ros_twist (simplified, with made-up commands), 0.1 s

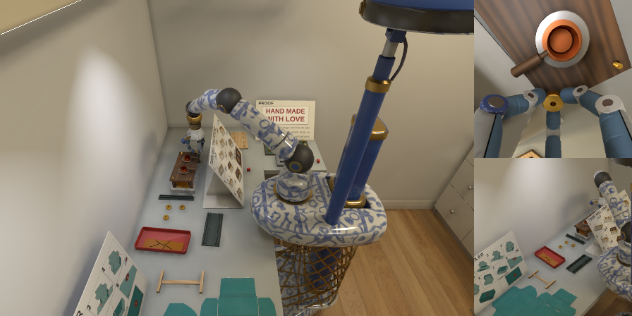R 494 -355 100, 0 1 -100, 43 -90 -1, 20, tips 0 -18 145, 16 9 145, -15 9 145. Base. Camera 308 827 993, -1 -78 -62, -100 1 1

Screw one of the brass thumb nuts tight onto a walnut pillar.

twist: {linear: {x: 0.000, y: 0.000, z: 0.000}, angular: {x: -0.02, y: 0.03, z: -2.09}}
gripper: {position: 0.005}
thumb: {thumb_x: 0.000, thumb_y: 0.000, thumb_z: 0.000}
index: {index_x: 0.000, index_y: 0.000, index_z: 0.000}
middle: {middle_x: 0.000, middle_y: 0.000, middle_z: 0.000}
cmd_vel: {linear: {x: 0.000, y: 0.000}, angular: {z: 0.00}}
